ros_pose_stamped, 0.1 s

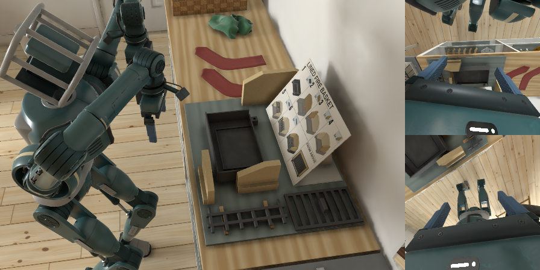R 346 -67 443, 0 0 -100, 0 -100 0, 110. L 244 155 435, 0 0 -100, 0 100 0, 110. Base. Camera 582 -801 1225, -10 67 -74, 99 14 -1
right_pose: {position: {x: 0.3464, y: -0.0675, z: 0.4427}, orientation: {x: -1.000, y: 0.000, z: 0.000, w: 0.001}}
right_gripper: {position: 0.1100}
left_pose: {position: {x: 0.2440, y: 0.1554, z: 0.4346}, orientation: {x: -0.001, y: 1.000, z: -0.001, w: 0.001}}
left_gripper: {position: 0.1100}
base: {forward: 0.0000, left: 0.0000, turn_left: 0.000}

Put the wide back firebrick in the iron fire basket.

right_pose: {position: {x: 0.3460, y: -0.0672, z: 0.4430}, orientation: {x: -1.000, y: 0.000, z: 0.000, w: 0.000}}
left_pose: {position: {x: 0.2432, y: 0.1555, z: 0.4348}, orientation: {x: -0.001, y: 1.000, z: -0.001, w: 0.001}}
base: {forward: 0.0498, left: -0.0027, turn_left: 0.004}
